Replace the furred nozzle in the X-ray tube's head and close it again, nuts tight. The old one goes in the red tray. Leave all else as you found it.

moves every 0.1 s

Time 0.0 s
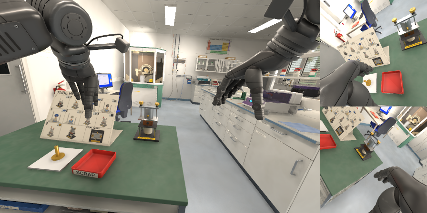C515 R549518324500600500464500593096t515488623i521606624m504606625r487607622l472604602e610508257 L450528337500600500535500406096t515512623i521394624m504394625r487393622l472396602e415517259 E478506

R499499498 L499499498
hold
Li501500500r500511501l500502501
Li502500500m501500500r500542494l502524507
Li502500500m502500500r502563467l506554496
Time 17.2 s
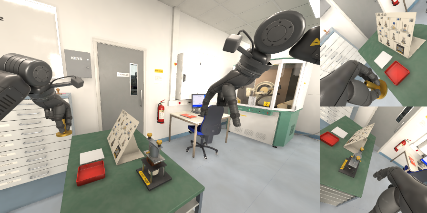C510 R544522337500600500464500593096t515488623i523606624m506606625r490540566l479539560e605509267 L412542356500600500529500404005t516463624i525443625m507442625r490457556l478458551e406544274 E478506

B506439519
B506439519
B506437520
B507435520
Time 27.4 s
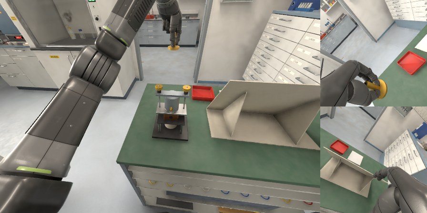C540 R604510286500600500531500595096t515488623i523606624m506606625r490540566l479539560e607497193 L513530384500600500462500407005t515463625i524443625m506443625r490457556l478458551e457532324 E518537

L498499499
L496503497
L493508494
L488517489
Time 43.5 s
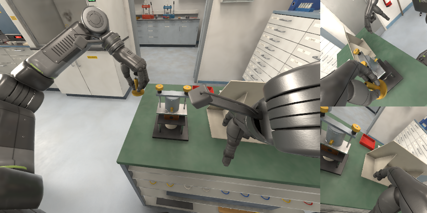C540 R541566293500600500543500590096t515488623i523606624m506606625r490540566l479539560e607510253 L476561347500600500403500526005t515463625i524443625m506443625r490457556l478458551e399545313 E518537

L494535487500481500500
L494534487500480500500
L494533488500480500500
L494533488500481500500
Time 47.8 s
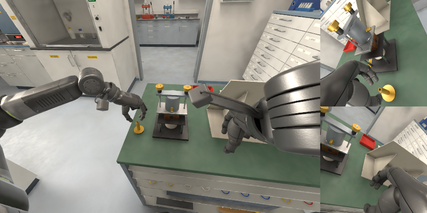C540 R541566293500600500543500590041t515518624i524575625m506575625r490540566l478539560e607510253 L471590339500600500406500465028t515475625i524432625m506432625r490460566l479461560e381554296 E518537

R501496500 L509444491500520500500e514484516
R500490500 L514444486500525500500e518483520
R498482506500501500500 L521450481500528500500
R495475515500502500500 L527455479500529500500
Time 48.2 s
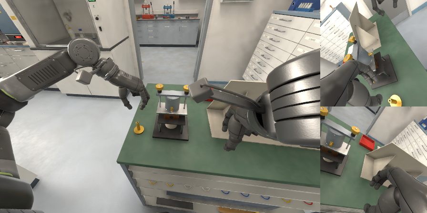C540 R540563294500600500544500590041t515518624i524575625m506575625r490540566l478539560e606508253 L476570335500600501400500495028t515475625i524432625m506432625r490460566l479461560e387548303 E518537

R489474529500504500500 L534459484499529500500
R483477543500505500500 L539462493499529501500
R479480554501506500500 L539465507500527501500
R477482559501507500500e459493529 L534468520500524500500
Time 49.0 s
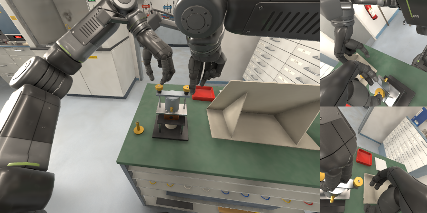C540 R526548330500600499557501582041t515518624i524575625m506575625r490540566l478539560e579504270 L497547342499600500414500551028t515475625i524432625m506432625r490460566l479461560e422537322 E518537

R488497530 L501505506
R494504516501502500500 L501504501
R499507506
hold
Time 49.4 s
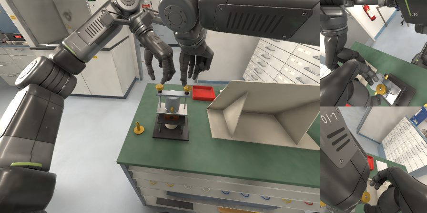C540 R522548341501600499560500580041t515518624i524575625m506575625r490540566l478539560e572506274 L497549344499600500416500554028t515475625i524432625m506432625r490460566l479461560e424537323 E518537

hold
hold
R500499498
Rt500502500i500498500m500497500 L500500498t500503500i500497500m500497500
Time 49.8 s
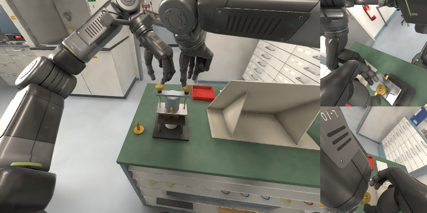C540 R522549341500600500560500580041t515519624i524575625m506575625r490540566l478539560e572506275 L497549345499600500415500553028t515475625i524432625m506432625r490460566l479461560e424537323 E518537

Rt500506500i500497500l501500499 L501506498t500504500i500496500m500496500
R501500499t502525494i499488498m500489497r500500498l501500498 L502513498501500499500
R500506499t500503500i500499500m500498500r500500501l501500500 L501517498e492507499
R500514499501499501500t499494501m500502501r500500501l500500501 L500517498
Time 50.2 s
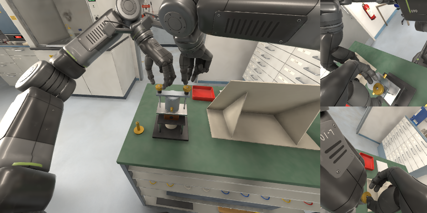C540 R522551341500600500560500580023t516531623i523569625m506569624r490540566l479539559e572507275 L497554344500600501415500553036t515479625i524428625m506428625r490460566l479461560e422540323 E518537

R500518498l500500501 L501510498
R502519498
R501511498500500500500 L501499499
hold
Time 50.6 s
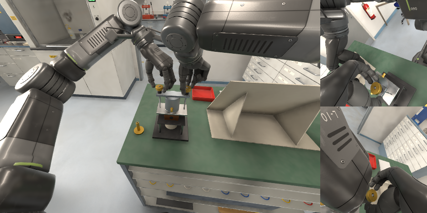C540 R522557341500600500559500581035t515522624i524572625m506572625r490540566l479539560e574510276 L498557344500600501416500553036t515479625i524428625m506428625r490460566l479461560e421541323 E518537

R500499498
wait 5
R501499498
hold
hold
hold
Rt500506500i500496500m500495500 Lt500493500i500505500m500504500
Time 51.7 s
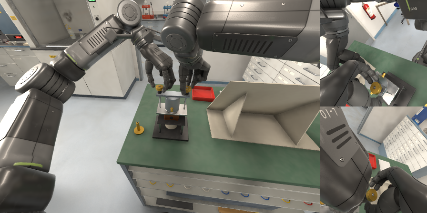C540 R522557341500600500559500581036t515521624i524572625m506572625r490540566l479539560e574510276 L497557344500600501415500553036t515479625i524428625m506428625r490460566l479461560e421541323 E518537

hold
Ri500496500m500495500 Lt500494500i500505500m500504500
Rt500504500i500496500m500495500 Lt500495500i500505500m500504500
Rt500499500i500496500m500495500 Lt500495500i500505500m500504500
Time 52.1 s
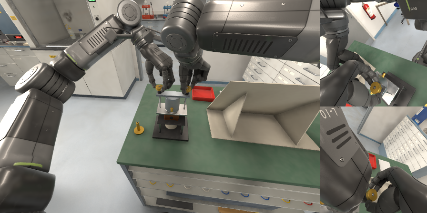C540 R522557341500600500559500581025t515527624i524567625m506567626r490540566l479539560e574510276 L497557344500600501415500553024t515472625i524433625m506432625r490460566l479461560e421541323 E518537

Ri500496500m500499500 Lt500499500i499501500m501500500
Rt500501500i500501500m500498499 Lt500491497i499504499m500503499r500500499l500500499
Rt501510498i499497499m500495498r500500499l500500499 Lt501482494i498508497m500507497r500500497l501500497
Rt502518495i499493497m500491496r500500497l500500497 Lt502477491i498511496m499510496
Rt502521494i499491498m500489496l501500497 Lt502478492i498511496r500500497l501499497
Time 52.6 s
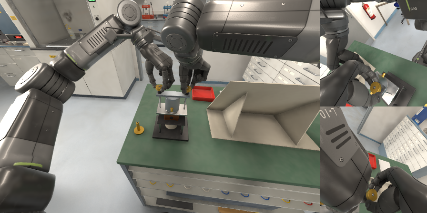C540 R522557341500600500559500581022t515528624i523565625m506565626r490540565l479539559e574510276 L497557344500600501415500553021t516470624i524434625m506434625r490460563l479461557e421541323 E518537

R501498498500488500500r500500497 L502499499500488500500i499512496m500510496r500500497l501499497
R501498499500466500500t501515496i499494499m499491497r500500497l501501497e530508493 L502498499500466500500
R501498499500447500500i499494498m499490496 L501498498500447500500i498512497r500500497l500500498
R501498499500438500500r500500497l500500498 L501498498500438500500e462490481
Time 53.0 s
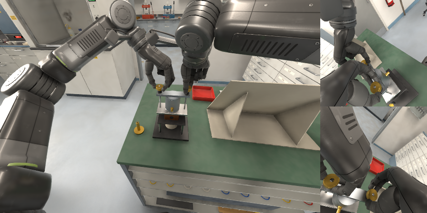C540 R522557341500600500535500594021t516529624i524564625m506565626r490540562l479540555e584512274 L497556344500600500404500529020t515469624i525435625m506434624r490460561l479460555e413540320 E518537

R501499499501439501500r500500497l500500498 L501498499500438499500r500499497l500500498
R501499499501440501500t499515496l500500498 L501499499500440499500e483479485
R501499499501442501500t499516495r500501498l500501498 L501499499500442499500
R501498500501443500500r500501498 L501498500500443500500m500509497r499499499l500499499
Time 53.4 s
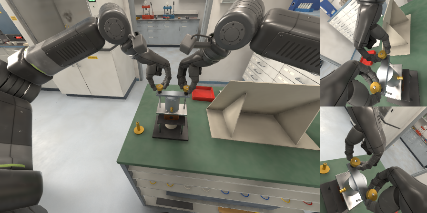C540 R522557341500600500449500586021t516528624i524564625m505564625r490540558l479540553e596526274 L497557344500600500418500443020t515470624i524435625m506435624r490459557l479460552e405534314 E518537

R501498500501442500500t499515496l500501499 L501499500500442500500
R500498500501441500500t499516495r499501499l500501499 L501499500500441500500e528470504
R500499500500440500500t499520494i499492498m501490496 L501499500500440500500r500499499l500499499
R500499499500438499500t499522492i499491497r500501499l500501499 L500499500500438500500e547467505
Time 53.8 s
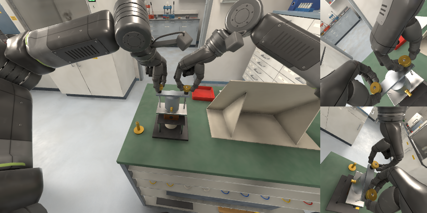C540 R522556341500600500407500536020t516528624i524564625m505564625r490541557l478541551e590537282 L497556344500600500470500405020t514470624i524436625m506435624r490458557l478459552e414523315 E518537

R499498499500441500500m500490496r500502499 L500499500500441500500e549461498
R499498498500460500500 L499498500500460501500t505477492i498510497r500499499
Rt499521493 L499498500500481501500
R499498498500495499500
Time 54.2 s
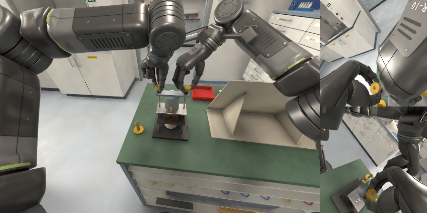C540 R522556341498600500404498473020t516529624i525564625m506564625r490543556l478542551e575537288 L497556344500600501534501406020t514471624i524436625m506435624r490457556l478458551e427513314 E518537

hold
hold
hold
R499498498500502499500t499511497i499495499m500494498 L499499500499501500500t503488497i499505499m500504499
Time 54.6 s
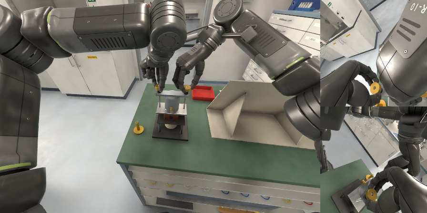C540 R522556341499600500404499471020t516529624i524564625m506564625r490543556l478542551e575537288 L497556344500600501535501406020t514471624i524436625m506435624r490457556l478458551e427513314 E518537

R499498498500505499500t501500500i500500501m500499500 L499499500499504500500t500499500i500500501m500501500
R499498499500510500500t500499500i500501500m500501500 L499499500499509500500t500501500i500499500m500499500e492501498
R500498499500517500500t500499500i500502500m500502500 L500499499500517501500t500501500i500498500m500498500
R500499499500533500500t500500499i500503499m500503499 L500500498500533501500t500500499i500497499m500497499
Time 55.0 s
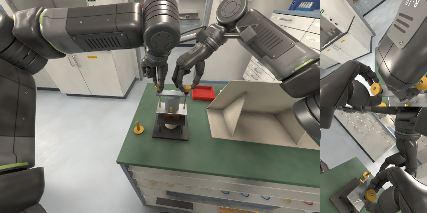C540 R522556341500600500401500488025t515525625i525566625m506565625r490543556l478542551e579537287 L498556344500600501519501402025t515474625i524435625m506434625r490457556l478458551e424513313 E518537

R501499498500547499500t500499500i500503500m500503500e544498480 L500500498500548500500t500501500i500497500m500497500
R500499498500556500500t500498500i500503500m500504500 L499499498500556500500t499502499i500497500e455528495
R500498498500558500500 L499499498500558500500
R500498498501557501500r500499502l500499501 L499498499500558500500t500502500i500498500r500501502l500501501
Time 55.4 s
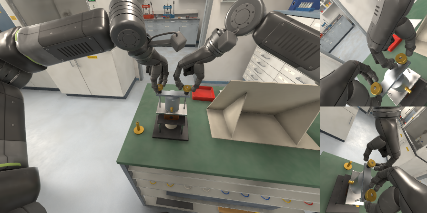C540 R522556341501600500418501557030t515524624i525569625m506570625r490543556l478542551e594534279 L497556344500600500450500414030t514476624i524431625m506431625r490457556l478458551e410522312 E518537

R500500498500557501500i499501500m500501500r500498506l501498505 L500500499500558500500m500499500r500502504l500501504
R500499499500557501500i499501500r500498504l500498504 L500499500500558500500l500501503e490524503
R500499499500559501500r500499506l501498506 L501499500500558499500t501500500i500499500r500501506l501501505
R500498499500559501500r500499505 L500498500500558499500m500499501
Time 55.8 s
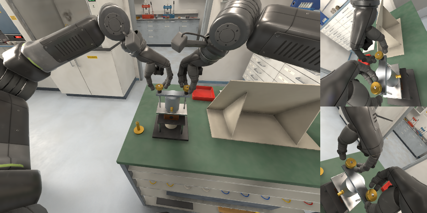C540 R522556341500600500479500598031t515523624i524570625m506570625r490541563l478539557e594522274 L497556344500600500404500472032t515477624i524430625m506430625r490459562l478460556e405532313 E518537

R500498499500559501500i500501500l501500504e462466503 L500499499500559500500l500500503
R500498499500559500500r500500502l500500502 L501499499500560500500r500500502l500500502
R501499499500557500500r500500501 L502499498500557500500r500500502
R501499498500540500500 L502499498500540499500r500500502
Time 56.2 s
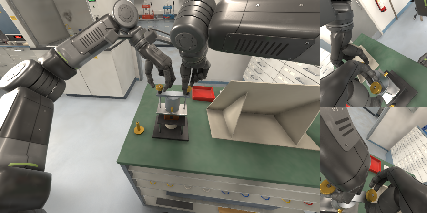C540 R522556341499600500552500585032t515523624i524571625m506570625r490540566l478539559e579511276 L498557344500600500411500546033t515477624i524430625m506430626r490459565l478460558e416538321 E518537

R501499498500520500500 Ll501500501
L500499498501504500500
hold
Ll500501501
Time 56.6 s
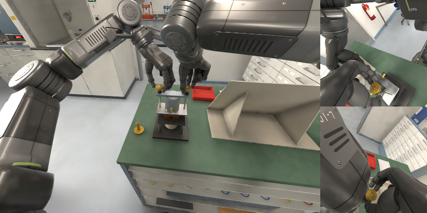C540 R522556341500600500560500580032t515523624i524571625m506570625r490540566l478539559e574510277 L497557344501600500416500554033t515477624i524430625m506430626r490459566l479460559e420539322 E518537

hold
L501499500
R500500499 L501499500
hold
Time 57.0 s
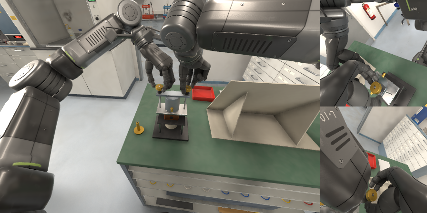C540 R522556341500600500560500580032t515523624i524571625m506570625r490540566l478539559e574510277 L497557344500600500415500553033t515477624i524430625m506430626r490459566l479461560e420539322 E518537

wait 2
Rt500505500i500496500m500495500 Lt500496500i500505500m500506500
hold
Rt500505500i500496500m500495500 Lt500496500i500505500m500506500
Rt500504500i500496500m501500500 Lt500496500i500501500m500501499
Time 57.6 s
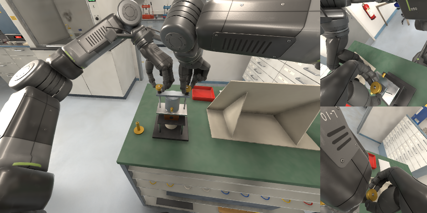C540 R522557341500600500559500580025t515527624i524567625m506567626r490540566l478539559e574510277 L497557345500600500415500553025t515474624i524433626m506434626r490459566l479461560e420539322 E518537

Rt500499500 Lm500500499
Ri500496500 Lt500496499i499504499m500504498
Rt500507498i500498499m499495498 Lt502483495i498512497m499512496r500500498l501499498
Rt502523493i498491497m499488496r500500498l501501498 Lt503470488i497518494m499519493r500500497l501500497
Rt503529489i498488495m499485494r500500497 Lt504465484i497520492m499520491l501500497
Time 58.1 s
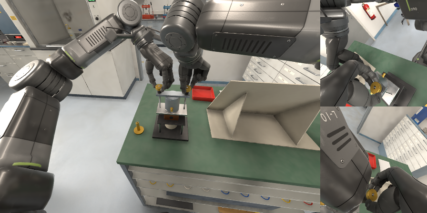C540 R522557341500600500559500580021t515529624i524564625m506566625r490540565l479539559e574510277 L497557344500600500416500553020t515471624i524435625m506436625r490459564l479461558e420539322 E518537

Ri498488496l501500497 Lt504464483i497520492r500500497l501500497
R501499499500489500500t502527490i498487496r500500497l500500498 L501498499500490500500t504465484i497520493m499519491r500500497
R501498499500468500500t502528489r500500497l500500498e528506493 L501498499500468501500l500500498e475494489
R501498499500449500500m500486494r500500497l500500498 L501498499500449501500r500500497l500500498
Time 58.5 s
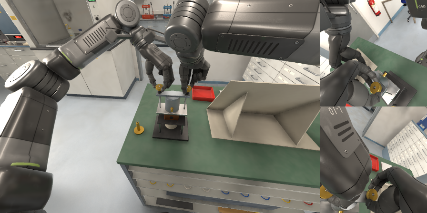C540 R522557341500600500545500589020t515530624i523563625m506565625r490540562l479540556e578511276 L498557344500600500408500539019t516470624i524435625m505437625r490460561l479461555e416538321 E518537

R501498499500441500500t503532486i498485495m500484493r500500497l501501498 L501498499500441500500
R501499500500440500500t504536484i498483494m500482492l501501498e541531495 L501498499501440500500r500499497l500499498e472483481
R501499500500442500500t504536483i498483493m499482492r500501497l500501498 L501498499501441500500
R501498500500442501500t504537483l500500498 L501498499500442500500
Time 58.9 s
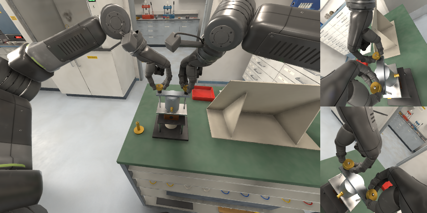C540 R522556341501600499470501595019t515530624i524563625m507565625r490540558l479541553e594522274 L497557345499600500407499463019t516470624i523436625m504437625r490459558l479460553e405532314 E518537

R501498500500443501500i497484494l500501498 L501498500500443499500m501518492r499499498l500499499e505474493
R501498501500442501500 L501498500500442499500
R501498500500440501500r499501499l500501499 L501498500501440500500
R500499500500439501500 L501499500500439500500t502464483r500499499l500499499e540465503
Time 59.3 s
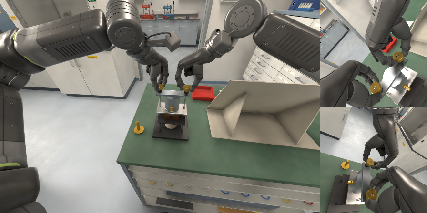C540 R522556341501600500412501547019t517530624i525563625m505564625r490541557l479542551e594535279 L497556345500600500459500409019t516471624i523436625m506437625r490458556l478459552e410522312 E518537

R500499500500438501500 L501499500500438500500
R499499500500439501500t502537483r500502499 L501498500500439500500e553468502
R499499500500457501500 L500498500501457501500
R498499499
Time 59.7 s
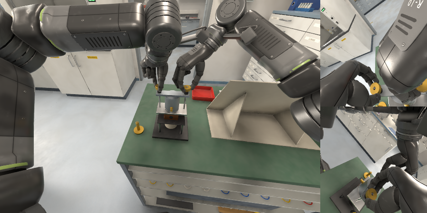C540 R522556341499600500403499476018t518530624i525564625m505564625r490543556l478542551e576537288 L498556345500600501531501405019t512471624i523438625m506437625r490457556l478458551e426511313 E518537

R498498499500495499500t500536483i496482493m500484493
L499498499499499500500t508463483i498517493
hold
hold
